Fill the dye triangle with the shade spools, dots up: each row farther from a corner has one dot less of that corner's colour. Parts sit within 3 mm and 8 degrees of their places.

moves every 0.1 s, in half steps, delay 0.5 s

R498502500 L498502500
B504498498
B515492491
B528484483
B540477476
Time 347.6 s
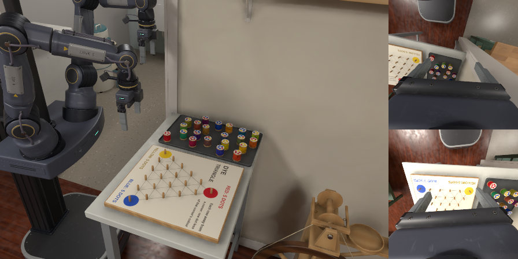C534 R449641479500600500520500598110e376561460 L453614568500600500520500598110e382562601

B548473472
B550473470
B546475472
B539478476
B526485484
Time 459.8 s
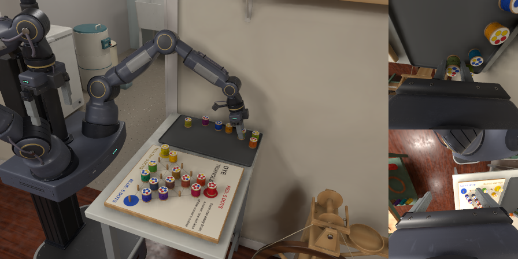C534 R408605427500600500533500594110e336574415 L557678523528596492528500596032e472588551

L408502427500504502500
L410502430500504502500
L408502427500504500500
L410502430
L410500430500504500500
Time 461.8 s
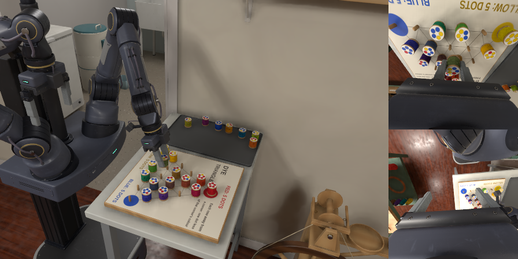C534 R408605427500600500533500594110e336574415 L478673459527596490536500593032e439567520

hold
hold
L500516502
L500532502
L500544502
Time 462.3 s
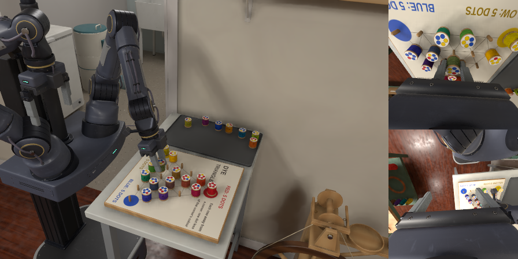C534 R408605427500600500533500594110e336574415 L477676458527596489536500593032e439568518

L500542500
L500532502e508512481
L498520501498500500514e506508491
L498512501e503504495
Le501502496
L500504500
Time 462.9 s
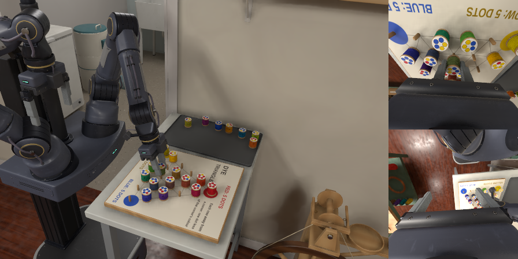C534 R408605427500600500533500594110e336574415 L477681458527596490536500593032e440569515

hold
hold
hold
hold
hold
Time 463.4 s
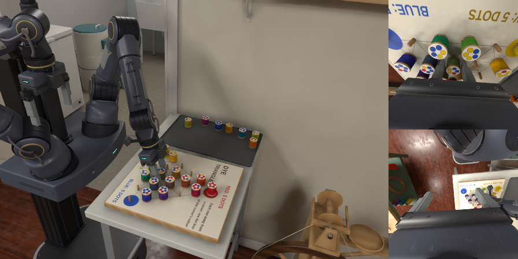C534 R408605427500600500533500594110e336574415 L477686458527596489536500593046e442571512

L500488502
L500472502
L501454506
L504446517502500500500
L510456544501500502500
L514472571503498505500
L520490597503498507500
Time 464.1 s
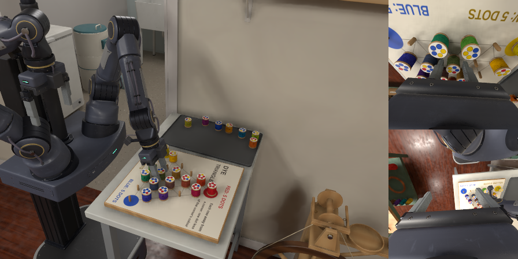C534 R408605427500600500533500594110e336574415 L477684458527596489536500593046e441571513

L524498608502498509500
L525502613504496509500
L523502612504496509500
L524502615504496509500
L524502615506496512500
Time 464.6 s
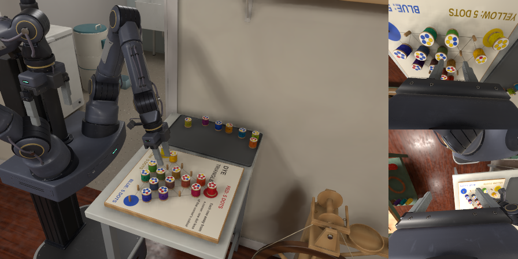C534 R408605427500600500533500594110e336574415 L480673472524597490536500593046e441565530

L523502612506498512500
L523502612504498511500
L524502617504496509500
L524502615506496510500
L525502613506496510500
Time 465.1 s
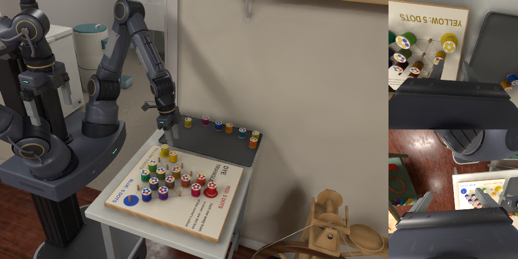C534 R408605427500600500533500594110e336574415 L487673502516599494533501595046e440563550

L525504613504496509500
L522508606503498507500
L522512598503498507500
L517522578503498505500
L513530557503500505500
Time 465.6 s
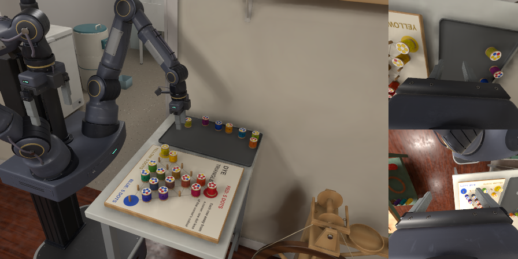C534 R408605427500600500533500594110e336574415 L493673532506600498530500595046e437564562

L508534537
L502530517
L501520506
L500510502
hold
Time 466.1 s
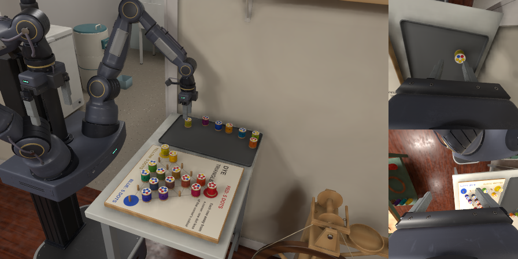C534 R408605427500600500533500594110e336574415 L497677554501600499528501596046e439566565

hold
L500502498
hold
L500504500
L498514500
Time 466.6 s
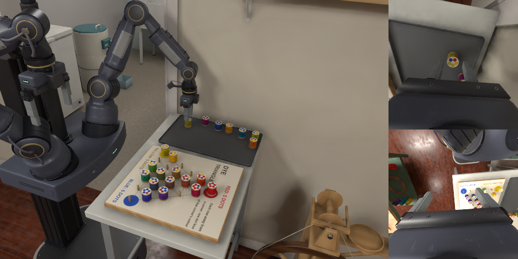C534 R408605427500600500533500594110e336574415 L498682557500600500528500596046e444568565

L498528500
L500536500
L500538502500500500481
L498528501
L498518500
hold
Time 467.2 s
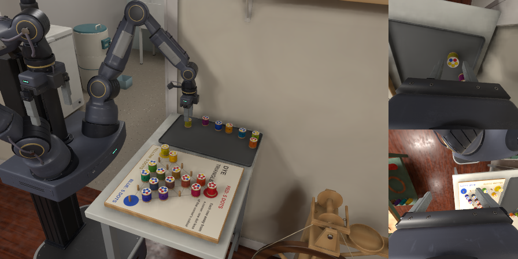C534 R408605427500600500533500594110e336574415 L498684557500600500529500596046e446569565

hold
hold
hold
L500502500500500500492
hold
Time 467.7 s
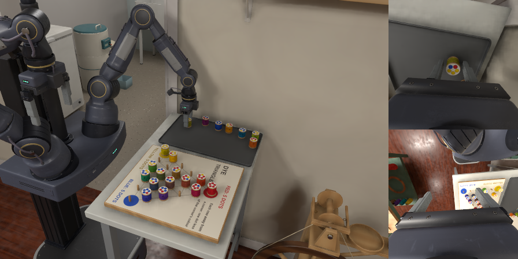C534 R408605427500600500533500594110e336574415 L498690557500600500529500596041e450571564

hold
L500488500
L500472500
L499446498
L496426491
L492424471
L488440448
L484464420500502500500
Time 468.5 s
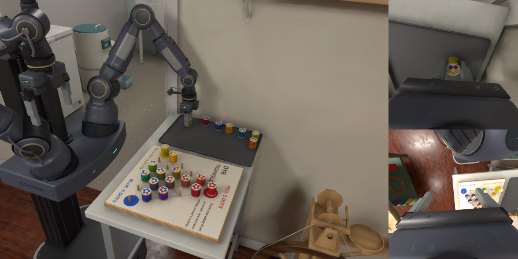C534 R408605427500600500533500594110e336574415 L498688557500600500528500596032e448570565

L478486400500504500500
L475496387500504500500
L476500385500504500500
L476502385
L475504387498504501500
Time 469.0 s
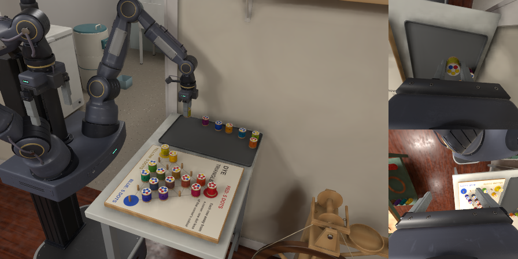C534 R408605427500600500533500594110e336574415 L496671547500600500529500596032e437565565

L475502387498504501500
L476502385500504500500
L476502385500504500500
L475502387498504500500
L477502396
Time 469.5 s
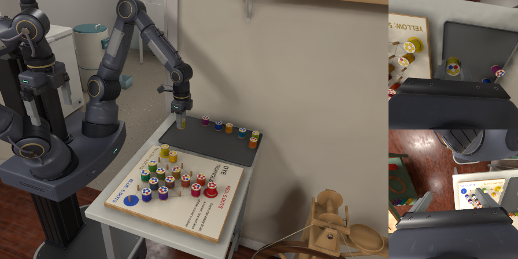C534 R408605427500600500533500594110e336574415 L491671520500600501532499595032e440564558

L479502405498502500500
L482508420
L485516435500502500500
L491524459
L495524478
